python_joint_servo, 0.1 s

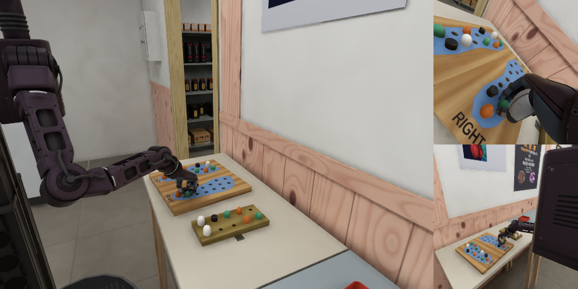R joints -3 36 -13 105 24 -56 16, 431 -242 35, 2 0 -100, 99 10 2, 11, tips 12 27 104, 19 48 105, 5 52 104, -9 36 47, -18 35 42. Torso joints 788. Camera 100 -945 491, 52 79 -33, 83 -55 -2
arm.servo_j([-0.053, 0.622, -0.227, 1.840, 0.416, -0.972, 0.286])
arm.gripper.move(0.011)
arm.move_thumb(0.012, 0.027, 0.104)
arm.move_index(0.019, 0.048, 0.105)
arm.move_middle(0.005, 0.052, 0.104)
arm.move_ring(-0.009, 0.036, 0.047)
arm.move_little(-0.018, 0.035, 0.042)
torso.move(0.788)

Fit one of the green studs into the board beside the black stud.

arm.servo_j([-0.051, 0.613, -0.240, 1.795, 0.417, -0.950, 0.272])
arm.gripper.move(0.000)
arm.move_thumb(0.015, 0.050, 0.095)
arm.move_index(0.018, 0.039, 0.101)
arm.move_middle(0.005, 0.040, 0.100)
torso.move(0.787)
